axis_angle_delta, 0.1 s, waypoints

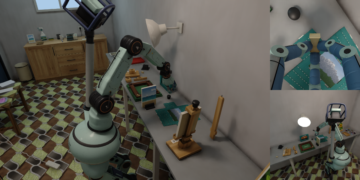R 542 184 936, 38 11 -92, 31 -95 1, 9, tips 0 -13 146, 11 6 146, -11 6 146. Base. Camera -102 -914 1655, 25 83 -49, 95 -31 -4

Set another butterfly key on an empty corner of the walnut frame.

position: 0.8 5.1 -1.1; rotation: -0.01 0.94 0.33 4.1; gripper: 0.0; thumb: 0.0 0.8 -0.4; index: -1.1 -0.7 -0.6; middle: 1.1 -0.6 -0.6
base: 0.0 0.0 0.0
